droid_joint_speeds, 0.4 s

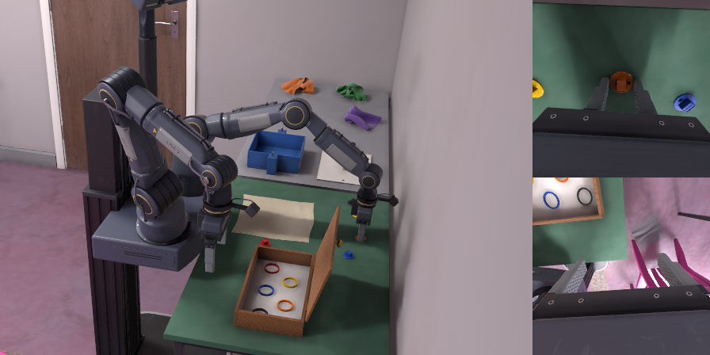R joints 24 -9 -4 114 -20 66 -22, 278 -402 1056, 0 0 -100, 0 -100 0, 110. L joints -3 72 -6 51 -18 59 7, 645 178 799, 0 1 -100, -5 -100 -1, 37. Torso joints 534. Base. Camera 558 -1640 1968, -12 87 -48, 98 17 7

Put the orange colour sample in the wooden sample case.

[0.00, 0.00, 0.00, 0.00, 0.00, 0.00, 0.00, 0.00, 0.01, 0.00, 0.01, 0.00, 0.01, 0.00, -0.01, 1.00, 0.000, 0.000, 0.000, 0.000]
